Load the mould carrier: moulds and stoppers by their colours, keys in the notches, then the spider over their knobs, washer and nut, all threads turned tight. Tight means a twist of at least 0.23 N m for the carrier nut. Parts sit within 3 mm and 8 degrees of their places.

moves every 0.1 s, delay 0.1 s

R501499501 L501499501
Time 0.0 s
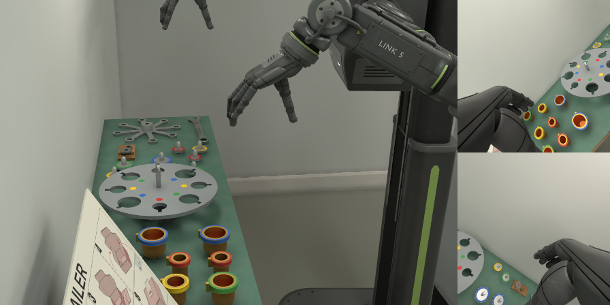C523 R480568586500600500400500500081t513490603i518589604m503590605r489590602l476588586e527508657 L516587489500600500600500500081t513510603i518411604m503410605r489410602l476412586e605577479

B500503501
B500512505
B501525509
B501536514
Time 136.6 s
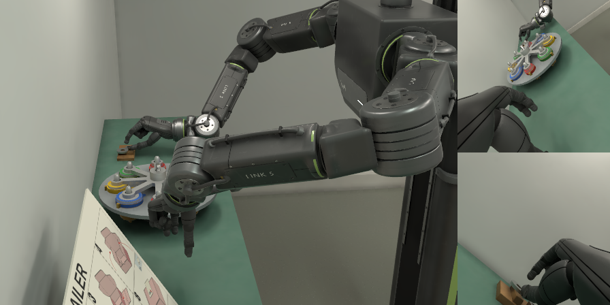C523 R439652616421562498438421498003t512528604i513550605m506537554r491535548l482534544e524594662 L481637473500600500545500411063t513498605i520423606m505423605r491466555l482467550e558572432

R505499500m500500502r500500502l500500502
Rm500500502r500500502
Rl500500501
Rr500500502l500500501
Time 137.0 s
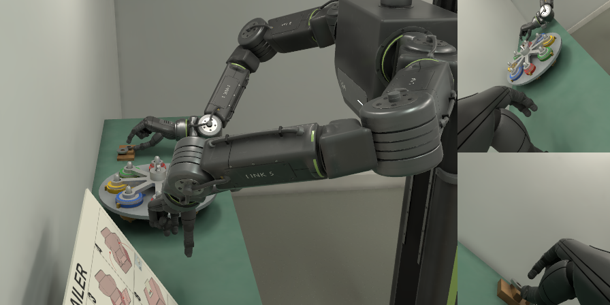C523 R441652616421562498438421498005t512527604i513552605m506537558r492534552l482533547e525594662 L481637473500600500545500411063t513498605i520423606m505423605r491466555l482467550e558572432

Rm500500502l500500501
Rl500500501
Rm500500502r500500501
R500498500499501499500
R500496500497503497500r500499501l501500501
R499493501493506493500
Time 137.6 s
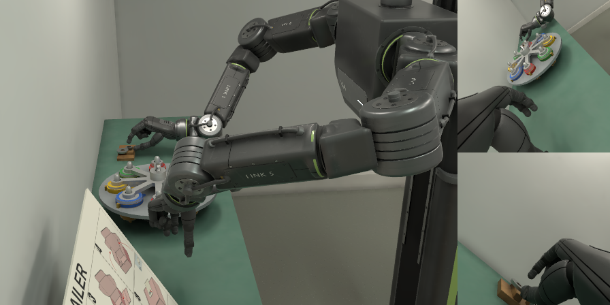C523 R441652616421562498438421499004t512527604i513552605m506537562r492534555l482533549e525594662 L481637473500600500545500411063t513498605i520423606m505423605r491466555l482467550e558572432

R498492501491509488500t500496500i500503500e496488501
R497491501488512485500t500490500i500509500
R496491500487514482500t500485500i500514500
R495492499487516481500
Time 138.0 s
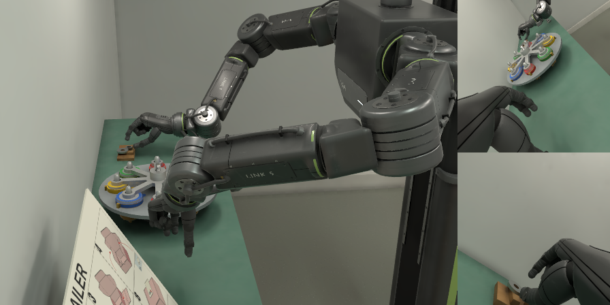C523 R440650616430571499429430513010t512524604i513555605m506537562r492533556l482533550e524590663 L481637473500600500545500411063t513498605i520423606m505423605r491466555l482467550e558572432

R495493499487518480500
R494494500488519479500
R494494500489520479500
R494495500491521479500
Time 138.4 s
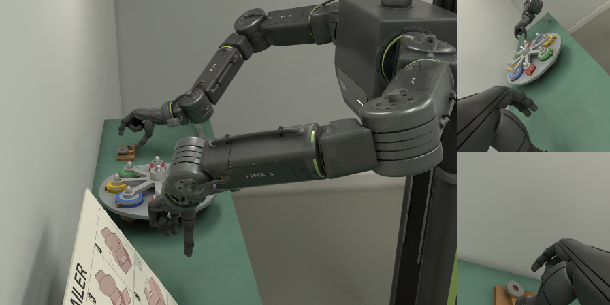C523 R439648616448586499421453539027t512512604i513566605m506537562r492533556l482533550e521586661 L481637473500600500545500411063t513498605i520423606m505423605r491466555l482467550e558572432

R494496500492522479500
R494498500493522479500e478492475
R495499499494522479500e477489472
R496499499496521481500e475484468
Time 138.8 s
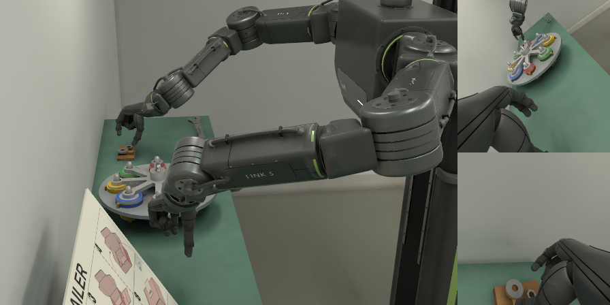C523 R437647616472596499426479564027t512512604i513566605m506537562r492533556l482533550e515584655 L481637473500600500545500411063t513498605i520423606m505423605r491466555l482467550e558572432

R497499499498520482500e477483467
R497498500499516485500e480484469
R498498500500512489500
R500498500500507494500e491494484
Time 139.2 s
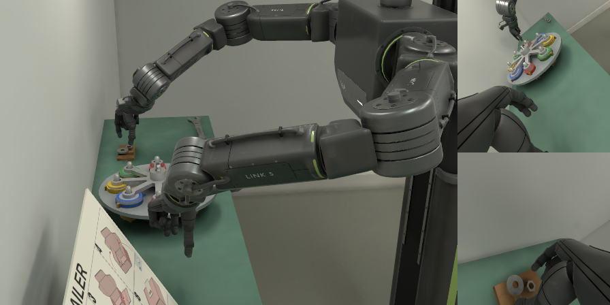C523 R436647616494600500441497581027t512512604i513566605m506537562r492533556l482533550e507578644 L481637473500600500545500411063t513498605i520423606m505423605r491466555l482467550e558572432

hold
R501499501500501499500
hold
hold
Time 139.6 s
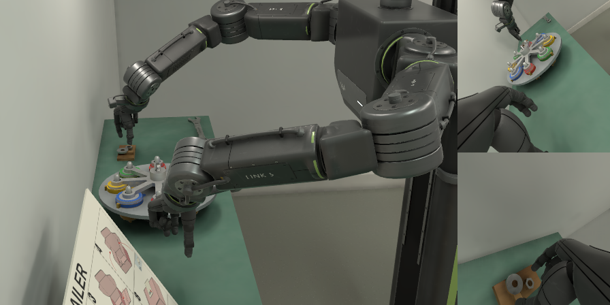C523 R436647616499600500446500584027t512512604i513566605m506537562r492533556l482533550e505576641 L481637473500600500545500411063t513498605i520423606m505423605r491466555l482467550e558572432

R501500500
Rt500498501i499503501
Rt500491501i499511501
Rt500484500i500517500
Rt501482498i501518498
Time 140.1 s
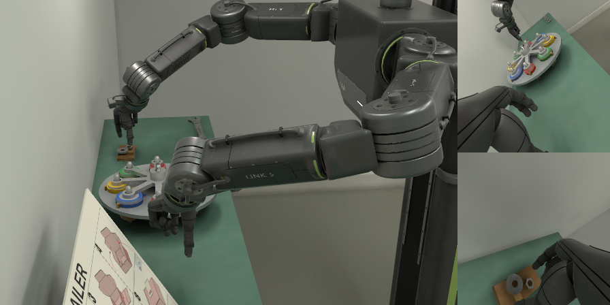C523 R436647616500600500446500584037t512506605i512574606m506537562r492533556l482533550e505576640 L481637473500600500545500411063t513498605i520423606m505423605r491466555l482467550e558572432

Rt501486498
hold
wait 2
Rt500507501i500498501
Rt500510499i500492501e499495497
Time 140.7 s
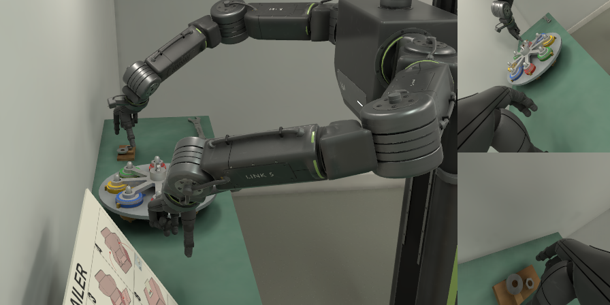C523 R436647616500600500446500584061t513489603i513589604m506537562r492533556l482533550e505576640 L481637473500600500545500411063t513498605i520423606m505423605r491466555l482467550e558572432

Rt500512494i500489496
Rt500513488i500489492e497494495
Rt500511488i500489487
Rt500504495i500492493e498495496
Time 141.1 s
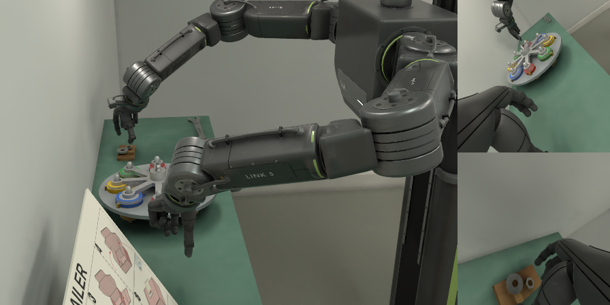C523 R436647616500600500446500584037t513506596i513574599m506537562r492533556l482533550e505575640 L481637473500600500545500411063t513498605i520423606m505423605r491466555l482467550e558572432

Rt499503499i500497500m500500499r500500499l500500499e498492495
Rt500501499i500500498m499500500r500501500l500499500
Rt500500499i500501499
R501500501t500502499i500498498m500500499r500500499l500500499
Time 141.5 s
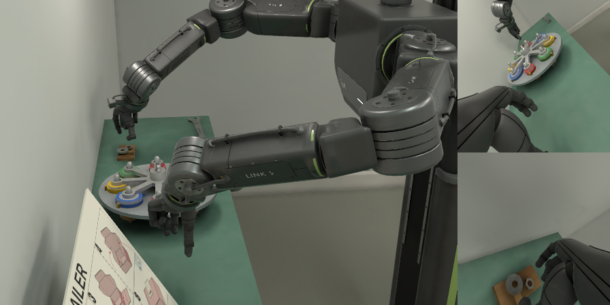C523 R436647616500600500446500584030t513510592i513569595m505537562r492534555l482533550e504572639 L481637473500600500545500411063t513498605i520423606m505423605r491466555l482467550e558571432

Rt500500499i500500498m500500501r500499500l500501500
Rt499500500i500501500m500500501l500500501
Rt500502500i500498500m500500499r500500499l500500499
R501501501t500501499i500501500m501500500r500501500l501500500
R498507500t500504499i500498499m500500499r500501500
R496515500t500500499i500500499m500500501r500500501l500500501
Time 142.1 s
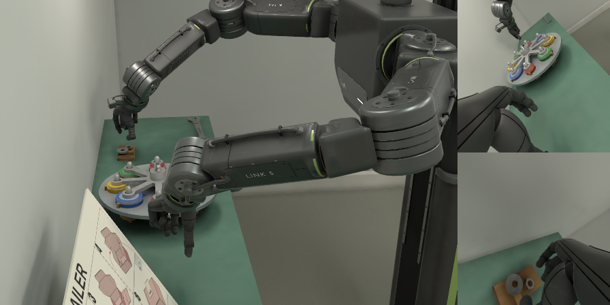C523 R436647616500600500446500584028t513512591i513568592m506537562r492534555l482533549e504572639 L481637473500600500545500411063t513498605i520423606m505423605r491466555l482467550e558571432

R496520500t500501500
R498521501t500499500i500499500
R500518500
R501515501t500502500i500497500
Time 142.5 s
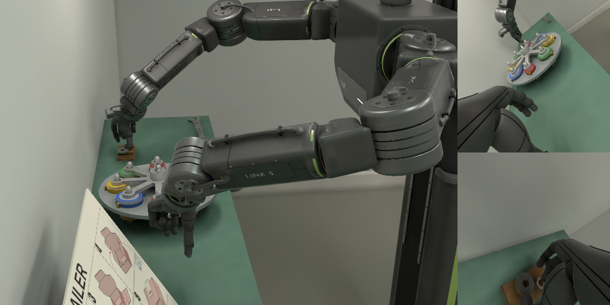C523 R434654616500600500446500584027t513513591i513567592m505537562r492534556l482533550e503576636 L481637473500600500545500411063t513498605i520423606m505423605r491466555l482467550e558571432

R502511501t500502500
R501507501t500504500i500496499m500500498r500500498l500500498
R501503500t501503500i501496500m499500500r500501500l501500500e498501496
Rt501503500i501495500m500500501r500500501e498499496
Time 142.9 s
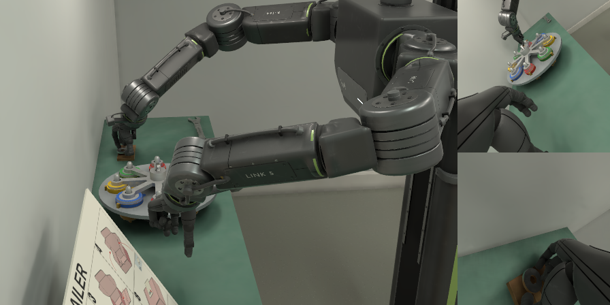C523 R434658616500600500446500584022t513515591i513564591m505537561r492534555l482533549e503579635 L481637473500600500545500411063t513498605i520423606m505423605r491466555l482467550e558571432

Ri501495500m500500501r500500501l500500501
Rt500502500i500495500
Rt500502500i500495500
Rt500503500i500495500
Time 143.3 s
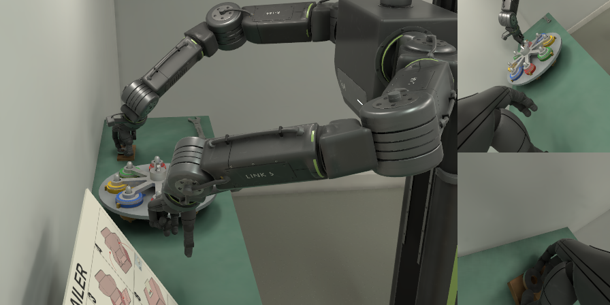C523 R434658616500600500446500584017t514518591i514558591m505537562r492534556l482533550e503579634 L481637473500600500545500411063t513498605i520423606m505423605r491466555l482467550e558572432

Rt500501499i500499499
Rt501503498i501497498m500500498r500500498l500500498
Rm500500497l501500498
Rt501504499i501495499r500500497
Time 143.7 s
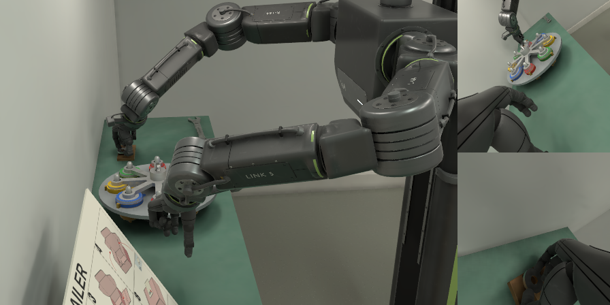C523 R434659616500600500446500584015t514519590i514557591m505537561r492534555l482533549e503579634 L481637473500600500545500411063t513498605i520423606m505423605r491466555l482467550e558572432

Rt500503500m500500497l501500498
Rr500500498
R501496501t499503499m500500497r500500498l500500498
R501491500
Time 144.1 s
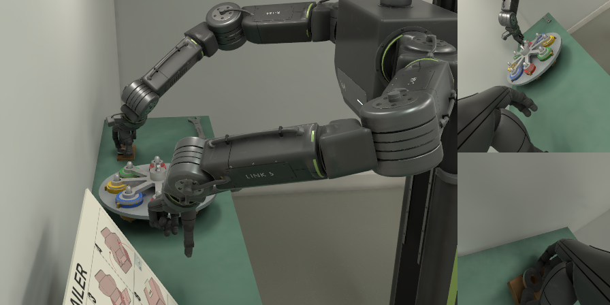C523 R434658616500600500446500584015t515520591i515557592m505537558r492534552l483533547e503579634 L481637473500600500545500411063t513498605i520423606m505423605r491466555l482467550e558572432

R503483496500498500500m500500497r500500498l500500498
R505475490500496500500
R509470480500491500500
R514467470500486500500m500501499r500501499l500501499e501477504 Le498500500
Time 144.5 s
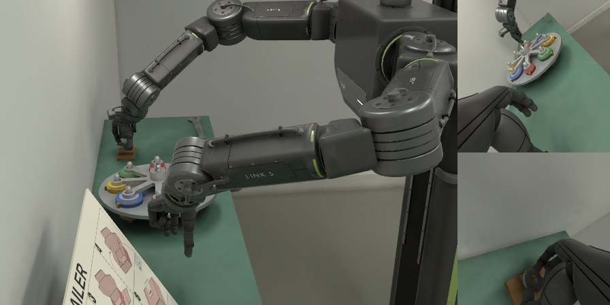C523 R435653614500600500444500583014t514520591i515557592m505537555r492533550l482533545e503576636 L481637473500600500545500411063t513498605i520423606m505423605r491466555l482467550e558572432

R518466459500482500500e500468498
R521466453500480500500e499469494
R522467450500479500500e499473492
R522468450500478499500r499501499e499478491
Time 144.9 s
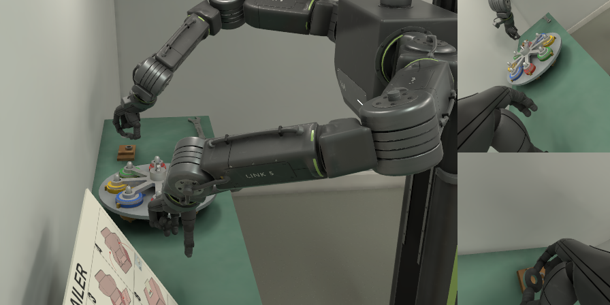C523 R441640599499600500427499568015t514520591i515557592m505538554r492534549l482534544e503566636 L481637473500600500545500411063t513498605i520423606m505423605r491466555l482467550e558572432

R522473450499478499500e499481490
R522479450499477499500
R523487450500478500500
R522493450500478500500
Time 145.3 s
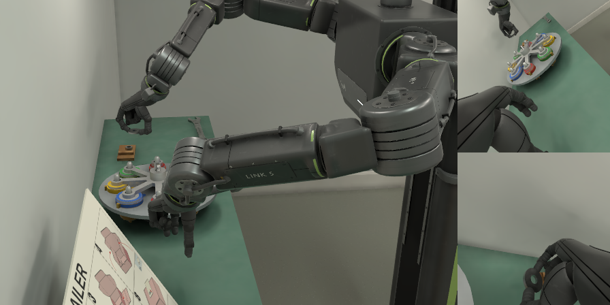C523 R449631581500600500411500545015t514520591i515557592m505538554r491535549l482534544e503558633 L481637473500600500545500411063t513498605i520423606m505423605r491466555l482467550e558572432

R522498450499478500500e494497478
R522500450499478499500
R522499450499478500500
R522499451500478500500
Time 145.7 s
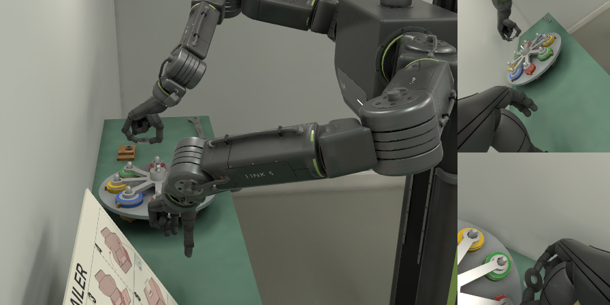C523 R456630562500600500402500519015t514520591i515557592m505538554r491535549l482534544e501557626 L481637473500600500545500411063t513498605i520423606m505423605r491466555l482467550e558572432

R520499454500479500500e496500477
R519500459500481500500e497499478
R514500469499486500500
R510501480499491500500
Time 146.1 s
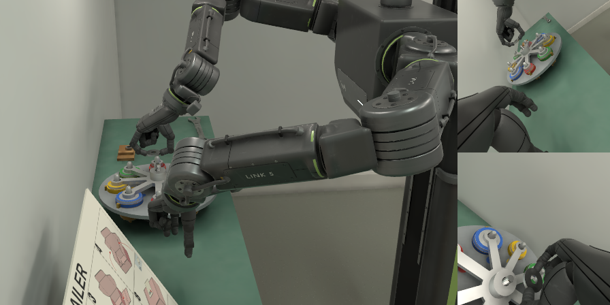C523 R463630546500600501400500494015t514520591i515557592m505538554r491535549l482534544e500557617 L481637472500600500545500411063t513498605i520423606m505423605r491466555l482467550e558572432

R505501491499495500500
hold
R501499500
hold
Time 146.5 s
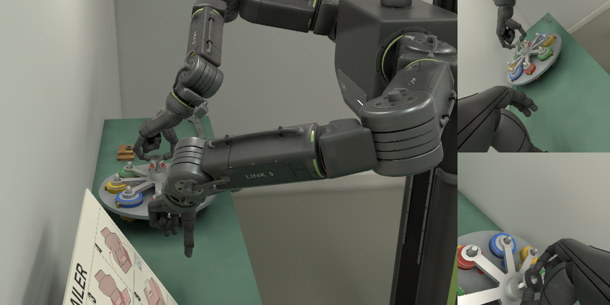C523 R465631542500600500401500488015t514520591i515557592m505538554r491535549l482534544e499557614 L481637473500600500545500411063t513498605i520423606m505423605r491466555l482467550e558572432

hold
R502501501
R502503501
R502504501
R501504500
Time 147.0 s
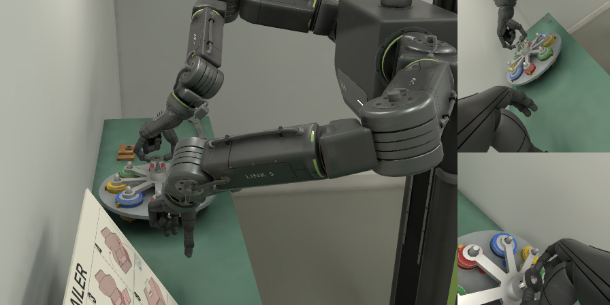C523 R465632542500600500401500488015t514520591i515557592m505538554r491535549l482534544e499558614 L481637473500600500545500411063t513498605i520423606m505423605r491466555l482467550e558572432

R501504501
hold
R501501501
hold
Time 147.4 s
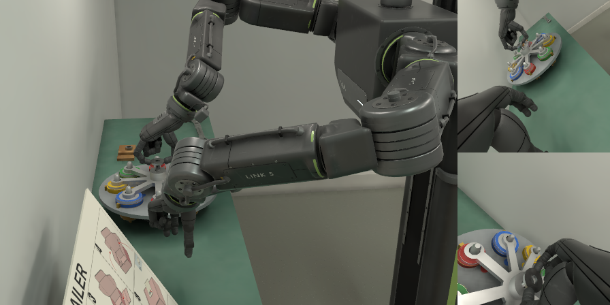C523 R465633541500600500401500488015t514520591i515557592m505538554r491535549l482534544e499559614 L481637472500600500545500411063t513498605i520423606m505423605r491466555l482467550e558572432

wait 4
R501499502
hold
hold
hold
R501501502
R501502501
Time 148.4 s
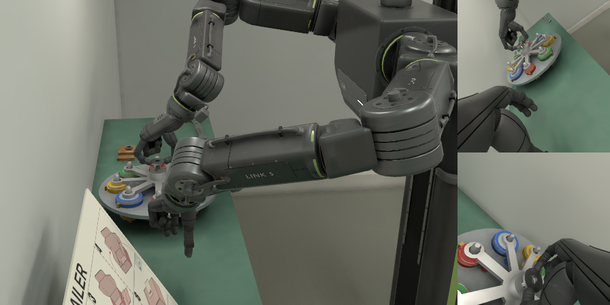C523 R465633542500600500401500488015t514520591i515557592m505538554r491535549l482534544e499559614 L481637473500600500545500411063t513498605i520423606m505423605r491466555l482467550e558572432

R501502501
R501502501
R501503501
R501504501
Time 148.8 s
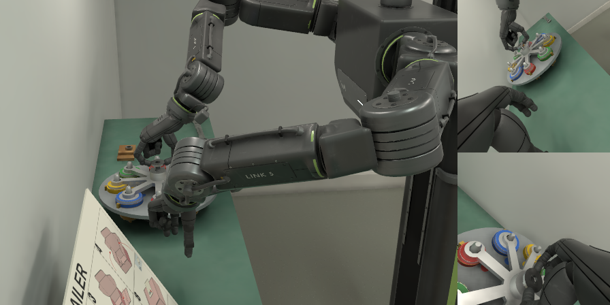C523 R465634542500600500401500488015t514520591i515557592m505538554r491535549l482534544e499559614 L481637473500600500545500411063t513498605i520423606m505423605r491466555l482467550e558572432

R501504501
R501504501t500502499i500494497
R501504501
R501503501
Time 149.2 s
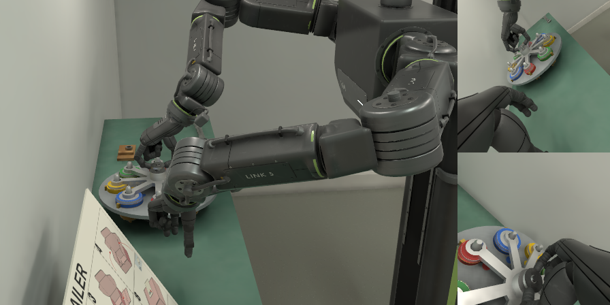C523 R465636542500600500401500488015t514520591i514557592m505538554r491535549l482534544e499561614 L481637473500600500545500411063t513498605i520423606m505423605r491466555l482467550e558572432

R501502501
hold
hold
Ri501496498
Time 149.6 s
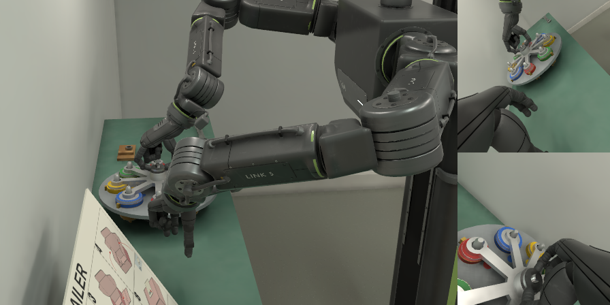C523 R465637542500600500401500488015t514520591i514557591m505538554r491535549l482534544e498561614 L481637473500600500545500411063t513498605i520423606m505423605r491466555l482467550e558572432

Rt500501500i500498500
Rt500499500i500501500
Rt500498500i500501500
Rt500498500i500502500
Rt500497500i500502500
Rt499495500i499506500m500500501r500500501l500500501
